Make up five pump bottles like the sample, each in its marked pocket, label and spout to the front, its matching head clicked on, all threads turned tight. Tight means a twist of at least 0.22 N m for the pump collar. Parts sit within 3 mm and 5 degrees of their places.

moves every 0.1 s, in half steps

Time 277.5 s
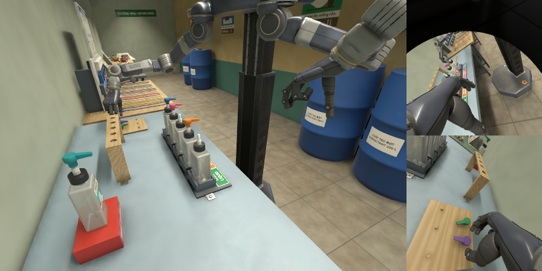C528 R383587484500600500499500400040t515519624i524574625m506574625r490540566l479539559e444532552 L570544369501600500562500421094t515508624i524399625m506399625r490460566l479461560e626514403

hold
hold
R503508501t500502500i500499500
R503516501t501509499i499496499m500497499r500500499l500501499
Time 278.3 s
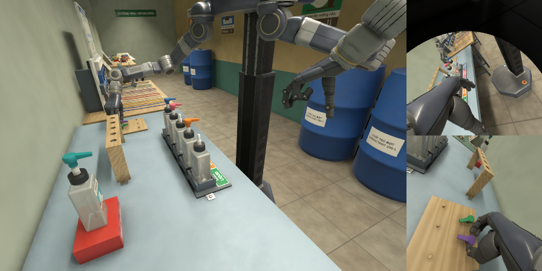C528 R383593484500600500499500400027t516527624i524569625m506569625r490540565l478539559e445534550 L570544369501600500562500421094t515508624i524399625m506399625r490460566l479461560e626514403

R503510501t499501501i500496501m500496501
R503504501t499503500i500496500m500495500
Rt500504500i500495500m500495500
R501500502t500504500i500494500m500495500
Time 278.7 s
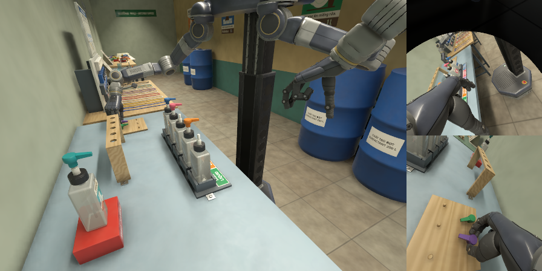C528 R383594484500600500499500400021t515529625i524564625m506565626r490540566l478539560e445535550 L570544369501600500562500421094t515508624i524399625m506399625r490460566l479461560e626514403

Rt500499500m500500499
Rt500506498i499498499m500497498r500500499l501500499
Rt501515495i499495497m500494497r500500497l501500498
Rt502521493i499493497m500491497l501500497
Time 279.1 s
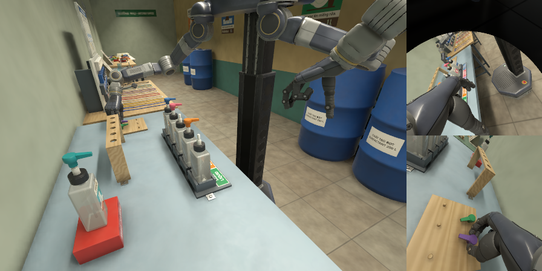C528 R383594484500600500499500400019t515530624i524563625m506564625r490540565l479539559e445535550 L570544369501600500562500421094t515508624i524399625m506399625r490460566l479461560e626514403

R500496500i499491497r500500497
R502492499r500500497l500500497
R503486501m499490496r500500497
R503482501t502519494i498491497r500500497l500500498
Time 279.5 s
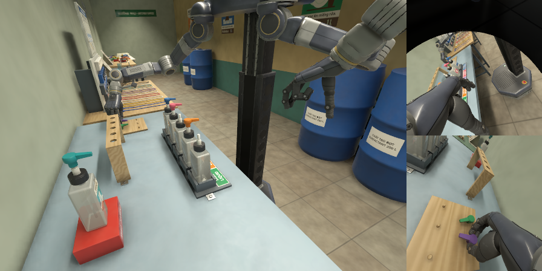C528 R383593484500600500499500400017t515531624i524562625m507564625r490540561l479540555e445534550 L570544369501600500562500421094t515508624i524399625m506399625r490460566l479461560e626514403

R501478502r500500497l501501498
R502476499t502520493i498490497l501501498
R512478492m500490496r500501498l500501498
R526476482r500501498l500500498
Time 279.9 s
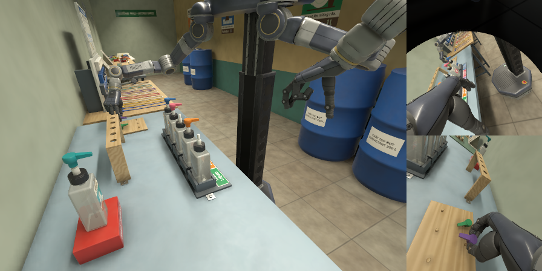C528 R385588482500600500499500400017t515531624i524563625m506564625r490540558l479541553e445533551 L570544369501600500562500421094t515508624i524399625m506399625r490460566l479461560e626514403

R549468462500498500500e508500512
R570460443500496500500t502520493r499501499l500501499e508500512
R584454432500496500500e506502506
R591452428499494498500e501502497
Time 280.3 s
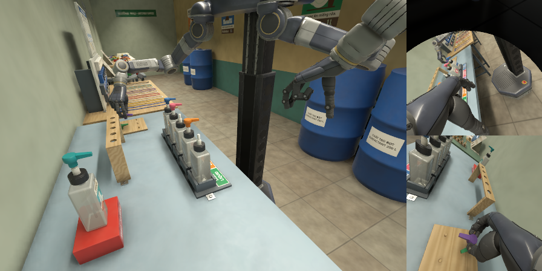C528 R400579470500600501501501400017t515531624i524563625m506564625r490541557l478542551e447534554 L570544369501600500562500421094t515508624i524399625m506399625r490460566l479461560e626514403

R590452426r500502499e495500489
R590454426500496500500e488498481
R590452426500494500500e482494474
R590450426e475490466
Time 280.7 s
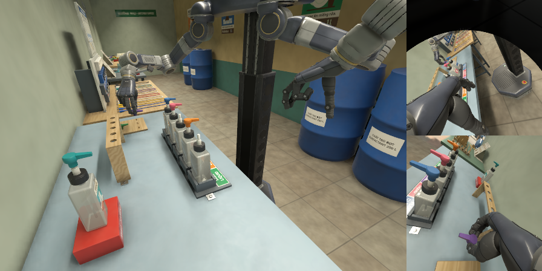C528 R417570455500600501505501400017t515531624i524563625m506564625r490543556l478542551e444533550 L570544369501600500562500421094t515508624i524399625m506399625r490460566l479461560e626514403

R590452426499496498500e472486456
R590452426497494499500e469484447
R590452426498494501500e468480437
R591452428500496500500e469478426
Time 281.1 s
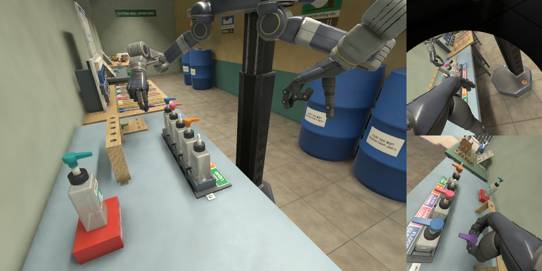C528 R440558437500600501509501400017t515531624i524563625m506564625r490543556l478542551e437529539 L570544369501600500562500421094t515508624i524399625m506399625r490460566l479461560e626514403

R591452428500496500500e472474417
R590456426498496501500e478472408
R592464425497494499500e486474402
R592472425e496476399
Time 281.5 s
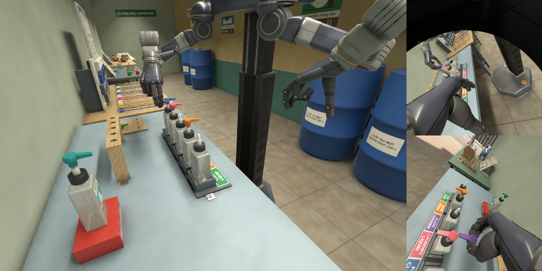C528 R460550420500600500513500401017t515531624i524563625m506564625r490543556l478542551e433523519 L570544369501600500562500421094t515508624i524399625m506399625r490460566l479461560e626514403

R590480426500496500500e506478398
R586488432498496501500e515482405
R564494451498496501500
R541496470
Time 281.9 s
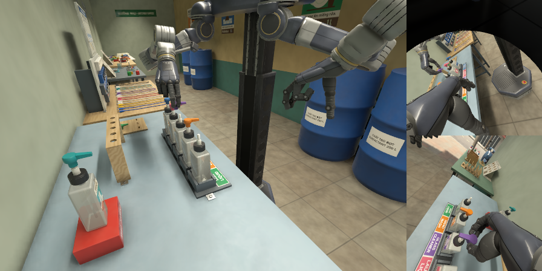C528 R475548407500600501515501401017t515531624i524563625m506564625r490543556l478542551e435519499 L570544368501600500562500421094t515508624i524399625m506399625r490460566l479461560e626514404

R519496488
R506498498
hold
hold
hold
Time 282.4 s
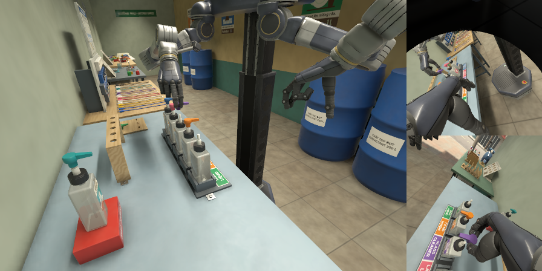C528 R477547405500600500515500401017t515531624i524563625m506564625r490543556l478542551e436519496 L570544369501600500562500421094t515508624i524399625m506399625r490460566l479461560e626514404

hold
R499498504
hold
R499498504
hold
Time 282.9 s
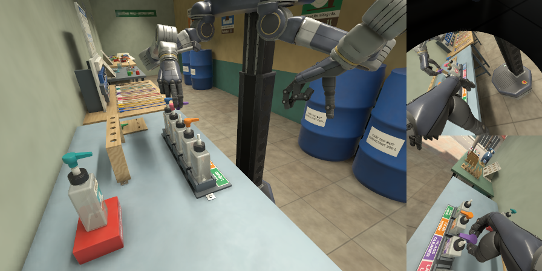C528 R477547405500600500515500401017t515531624i524563625m506564625r490543556l478542551e436519496 L570544369501600500562500421094t515508624i524399625m506399625r490460566l479461560e626514404

hold
R502504506500494500500
R502510508500490500500
R502514508
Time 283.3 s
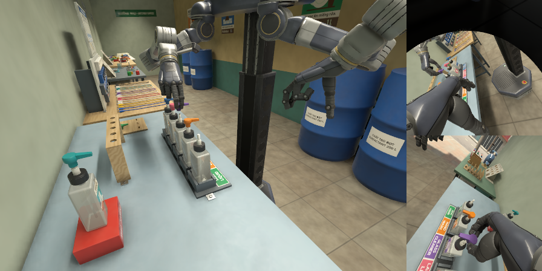C528 R477549406500600500519500402017t515531624i524563625m506564625r490543556l478542551e436520497 L570544369501600500562500421094t515508624i524399625m506399625r490460566l479461560e626514404

R501516504
R501516504
R501514504
R501512502
